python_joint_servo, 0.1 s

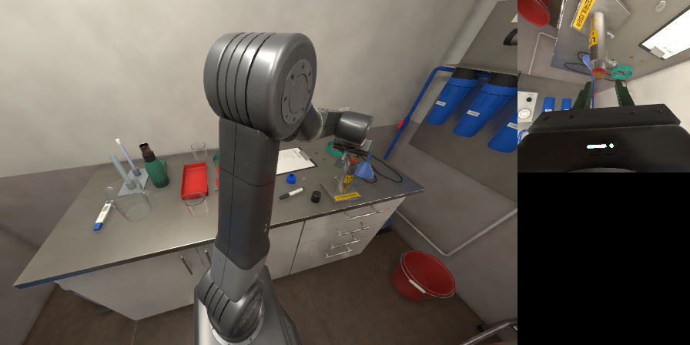R joints 55 21 86 0 29 -4, 349 -524 243, 40 -57 -72, 79 61 -4, 42. Torso joints 459. Base. Camera -88 -26 610, 74 -22 -64, -28 -96 0
arm.servo_j([0.958, 0.369, 1.499, 0.003, 0.503, -0.066])
arm.gripper.move(0.042)
torso.move(0.459)
base.move(0.000, 0.000, 0.000)

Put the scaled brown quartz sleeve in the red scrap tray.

arm.servo_j([0.973, 0.386, 1.501, -0.010, 0.443, 0.004])
